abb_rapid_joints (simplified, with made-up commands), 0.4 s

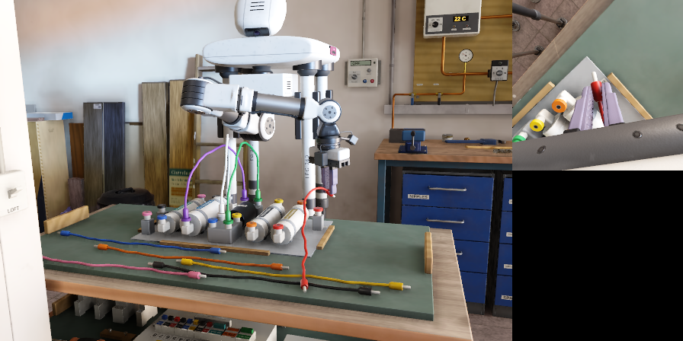R joints 15 108 -88 125 -71 79 -42, 484 298 125, -6 2 -100, 49 87 -2, 13. Torso joints 672. Base. Camera 1785 527 429, -93 -32 -18, -32 95 -2
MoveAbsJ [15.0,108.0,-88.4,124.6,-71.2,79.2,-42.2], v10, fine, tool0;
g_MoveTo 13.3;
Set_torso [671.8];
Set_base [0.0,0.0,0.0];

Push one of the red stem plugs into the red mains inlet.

MoveAbsJ [6.8,108.4,-90.0,124.0,-78.7,90.7,-23.7], v100, fine, tool0;
g_MoveTo 0.3;
